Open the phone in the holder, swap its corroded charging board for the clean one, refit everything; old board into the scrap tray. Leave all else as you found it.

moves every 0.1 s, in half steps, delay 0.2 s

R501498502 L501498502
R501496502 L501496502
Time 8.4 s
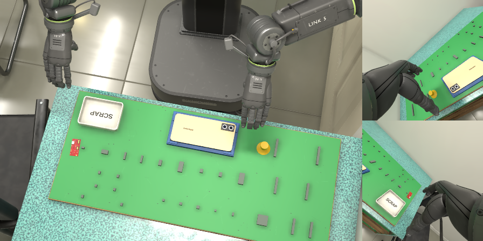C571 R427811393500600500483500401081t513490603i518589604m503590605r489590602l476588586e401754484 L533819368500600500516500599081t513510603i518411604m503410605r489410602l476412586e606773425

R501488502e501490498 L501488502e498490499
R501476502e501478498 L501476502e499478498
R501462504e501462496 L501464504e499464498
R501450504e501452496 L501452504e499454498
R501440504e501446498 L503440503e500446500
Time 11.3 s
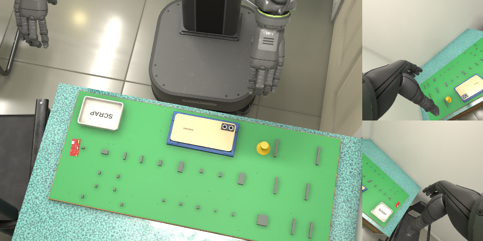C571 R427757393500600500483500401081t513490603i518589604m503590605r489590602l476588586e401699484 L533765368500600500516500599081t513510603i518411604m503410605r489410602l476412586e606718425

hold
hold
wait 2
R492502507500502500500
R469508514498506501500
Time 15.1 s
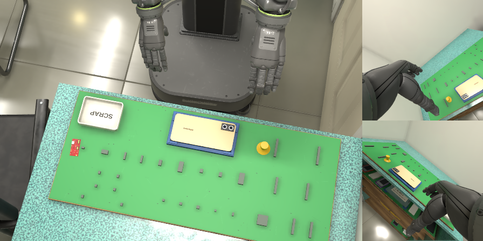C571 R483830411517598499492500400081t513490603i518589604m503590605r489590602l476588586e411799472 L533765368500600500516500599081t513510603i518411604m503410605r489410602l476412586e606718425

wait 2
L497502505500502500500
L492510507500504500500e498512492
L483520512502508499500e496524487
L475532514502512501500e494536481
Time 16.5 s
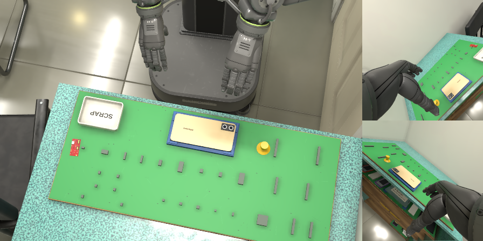C571 R483830411517599499492500400081t513490603i518589604m503590605r489590602l476588586e411799472 L520782375497600506539496592081t513510603i518411604m503410605r489410602l476412586e604742417

L477568542503516518500e504632520
L489568539501512518500e508632533
L501566537499506519500e511632549
L514566533499500517500e513630563
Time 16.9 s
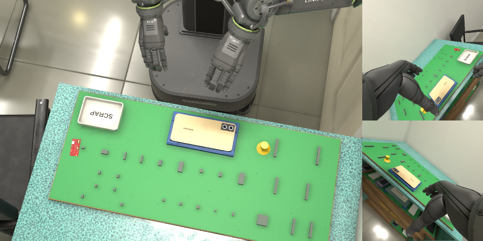C571 R483830411517599499492500400081t513490603i518589604m503590605r489590602l476588586e411798472 L515792382490599509549497587081t513510603i518411604m503410605r489410602l476412586e604758418

L530568529500494513500e515624577
L545568526498490509500e518612587
L558568524500486506500e521600596
L570568523499484502500e522586602
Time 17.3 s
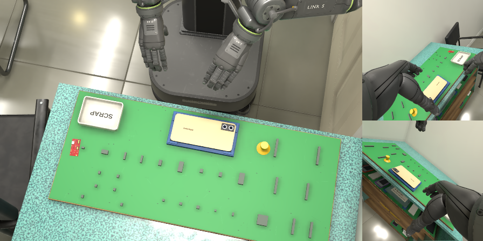C571 R483830411517599499492500400081t513490603i518589604m503590605r489590602l476588586e411798472 L517804387479597509550503587081t513510603i518411604m503410605r489410602l476412586e607784431

L578568524499482496500e522572606
L585566526498480492500e522558606
L588562528498480488500e520544602
L588556528500480485500e520532594
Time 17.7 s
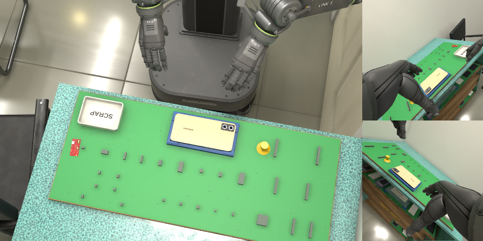C571 R483830411517599499492500400081t513490603i518589604m503590605r489590602l476588586e411798472 L528816391477597506542505591081t513510603i518411604m503410605r489410602l476412586e611797449

L586550528500482485500e518522587
L578542529500484485500e515516577
L569534527500486485500e513510565
L555526523500490487500e509504550
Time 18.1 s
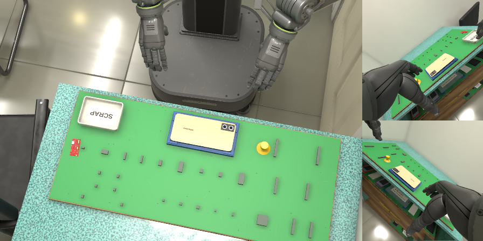C571 R483830411517599499492500400081t513490603i518589604m503590605r489590602l476588586e411798472 L544825395484599503531503595081t513510603i518411604m503410605r489410602l476412586e615802465

L541518519501492489500e507502536
L527512513e503500522
hold
hold
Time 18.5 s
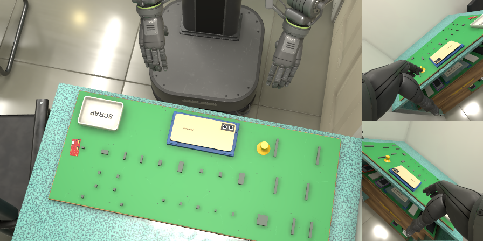C571 R483830411517599499492500400081t513490603i518589604m503590605r489590602l476588586e411798472 L553829398490599502526501597081t513510603i518411604m503410605r489410602l476412586e616802471

L501500502499500498500
hold
hold
hold
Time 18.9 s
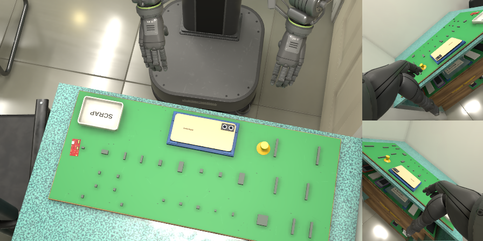C571 R483830411517599499492500400081t513490603i518589604m503590605r489590602l476588586e411798472 L554830399491600502525500597081t513510603i518411604m503410605r489410602l476412586e617802473

hold
L499498504
hold
L499498504
L499498504
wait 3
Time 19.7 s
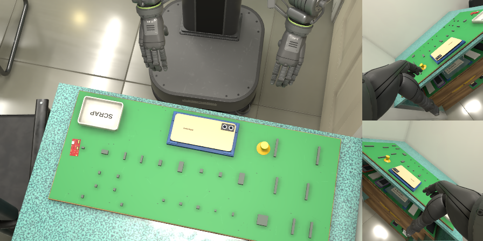C571 R483830411517599499492500400081t513490603i518589604m503590605r489590602l476588586e411798472 L554830399492600502525500597081t513510603i518411604m503410605r489410602l476412586e617802473

B502500500
B510499498
B522497495
B535495491
B545493489
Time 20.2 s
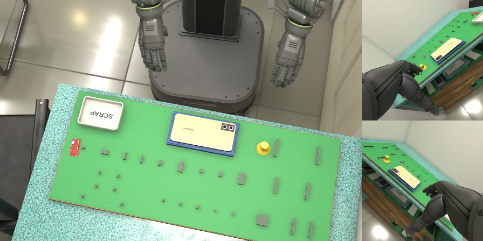C571 R482829409517599498492499400081t513490603i518589604m503590605r489590602l476588586e409798468 L553830397491600502526501597081t513510603i518411604m503410605r489410602l476412586e615802469

B551492488
B553492488
B550493488
B544494489
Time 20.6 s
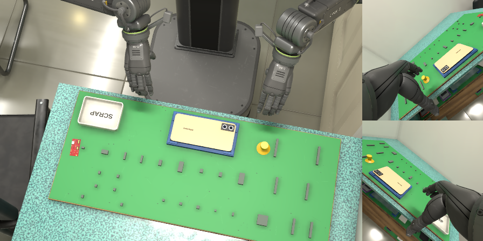C571 R473830392517599498489500401081t513490603i518589604m503590605r489590602l476588586e404798457 L544830377492600502528500596081t513510603i518411604m503410605r489410602l476412586e610802452

B535495492
B523497495
B510498498
hold
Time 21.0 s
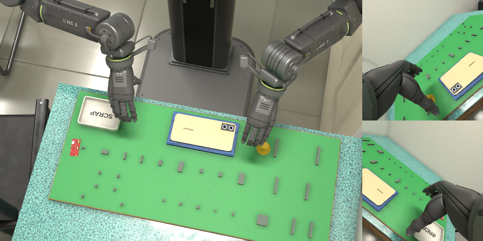C571 R463830375517598498486500401081t513490603i518589604m503590605r489590602l476588586e395798441 L534830359492600503531500595081t513510603i518411604m503410605r489410602l476412586e601802430

hold
hold
hold
hold
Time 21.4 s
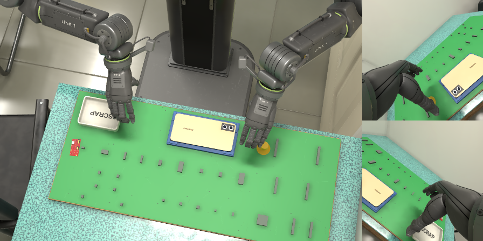C571 R464830377517599497486500401081t513490603i518589604m503590605r489590602l476588586e395798441 L534830360492600502531501595081t513510603i518411604m503410605r489410602l476412586e601802429

hold
hold
hold
hold
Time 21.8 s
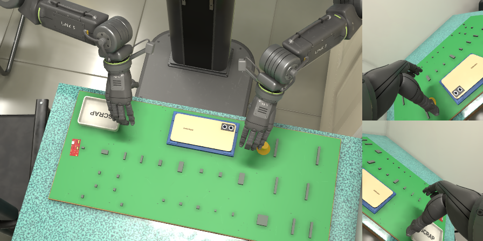C571 R463830375517599498486500401081t513490603i518589604m503590605r489590602l476588586e395798441 L534830359492600503531500595081t513510603i518411604m503410605r489410602l476412586e601802429

hold
hold
hold
Ri499500500m500494500r500499500
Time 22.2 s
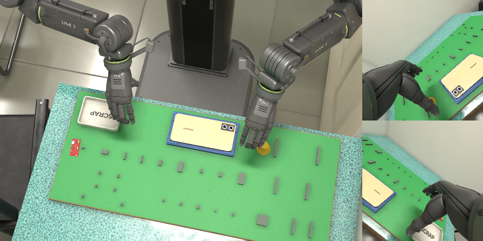C571 R463830376517599497486500401081t513490603i518589604m503590605r489590602l476588586e395798441 L534830359492600503531500595081t513510603i518411604m503410605r489410602l476412586e601802429

Ri498500500m500472495r500483501l501493503
Ri496500500m501453477r501456489l503469505
Ri496500500m502456463r502447464l506449489
Rm502475466r502463455l505454465
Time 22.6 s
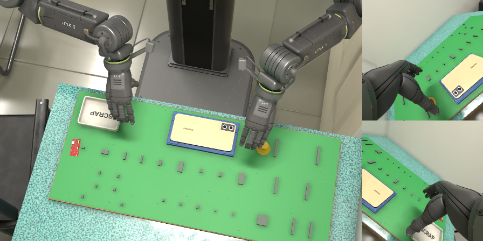C571 R463830376517599497486500401073t513490603i516589604m503562600r490571602l477578590e395798441 L534830359492600503531500595081t513510603i518411604m503410605r489410602l476412586e601802429

Rr501486465l504476460
Rm500498493l501496474
Rm500499495r500500496
Rr500500498
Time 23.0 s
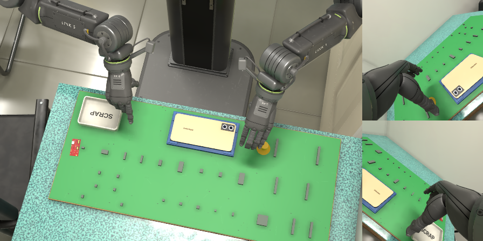C571 R463830376517599497486500401060t513489603i513588604m505537566r491533557l482533553e395798441 L534830359492600503531500595081t513510603i518411604m503410605r489410602l476412586e601802429

Rl500500499 Lr500501500
Li501500500m501500500r500517501l501507503
Li502500500r501544489l503531505
Lm502500500r502554464l506551489
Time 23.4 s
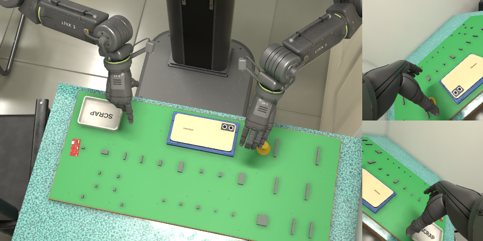C571 R463830376517599497486500401060t513489603i513588604m505536562r491533556l482533551e395798441 L534830359492600503531500595081t513510603i518411604m503410605r489414603l477414587e601802429

Lr502538456l505546465
Ll504524460
Ll501504474
hold
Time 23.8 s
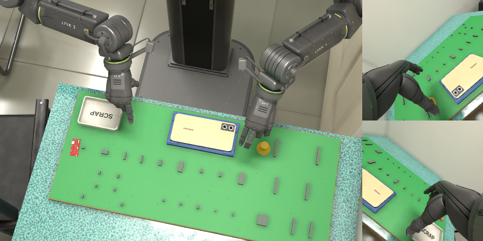C571 R463830376517599497486500401060t513489603i513588604m505536562r491533556l482533550e395798441 L534830359492600503531500595081t513510603i520411604m505410605r492467561l483468560e601802429

R501502502499500498500 L503502501500502500500t500498501i500505501m500503500r500499496l500500498
R507518502495504491500 L517518494502512506500t500492501i500511501m500508500r500499497l500500499
R516538503490506480500 L534536487507522512500t500488501i500514501m500512500
R524554502488508473500 L548552480509532518500t500488501i500512500m500512500
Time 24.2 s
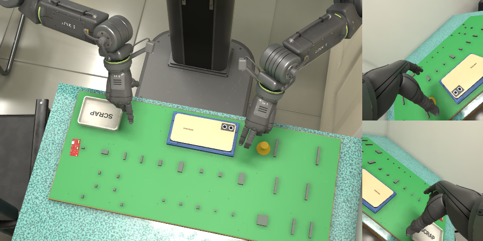C571 R464831376518598497485499401060t513489603i513588604m505536562r491533556l482533550e395799441 L535831359491600503533500594081t513509604i520416605m505414605r492466556l482467551e602801429

R527562503486508469500 L556558477510536520500i500511500m500512500
R525556504487508471500 L557562475510536520500t500496499i500511500m500512500
R519548506489508476500 L553562476509532518500t500497498i500506500m500512500
R512530504492504484500 L536558482505522513500t500493499i500505500m500505500
